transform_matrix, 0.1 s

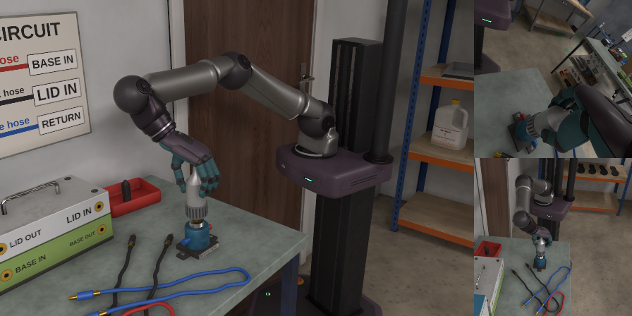R 585 193 151, -1 1 -100, -78 62 1, 34, tips 16 24 124, 22 73 125, 4 74 125, -13 67 122, -28 69 109. Base. Camera 1002 992 582, -51 -78 -37, -84 55 0
matrix: -0.622 -0.783 -0.009 0.585 -0.783 0.622 0.006 0.193 0.001 0.010 -1.000 0.151; gripper: 0.034; thumb: 0.016 0.024 0.124; index: 0.022 0.073 0.125; middle: 0.004 0.074 0.125; ring: -0.013 0.067 0.122; little: -0.028 0.069 0.109
base: 0.000 0.000 0.000

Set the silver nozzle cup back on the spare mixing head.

matrix: -0.618 -0.786 -0.009 0.585 -0.786 0.618 0.006 0.192 0.001 0.011 -1.000 0.144; gripper: 0.019; thumb: 0.019 0.053 0.114; index: 0.021 0.053 0.120; middle: 0.004 0.063 0.122; ring: -0.013 0.068 0.122; little: -0.028 0.070 0.109
